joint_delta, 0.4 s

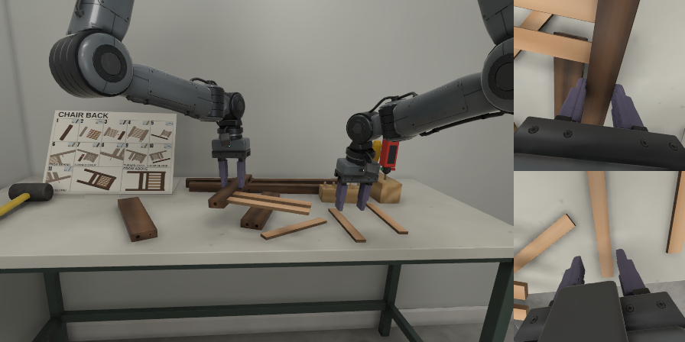R joints -21 22 -20 106 -30 -68 34, 268 -181 75, 12 6 -99, 40 -92 0, 50. L joints -27 5 -17 111 -1 -83 18, 250 137 106, 0 -7 -100, 0 100 -7, 39. Torso joints 654. Base. Camera -519 -120 349, 94 23 -25, 25 -97 4

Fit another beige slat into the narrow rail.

R500504500490523509509500 L499497503501498499498461 B500500500
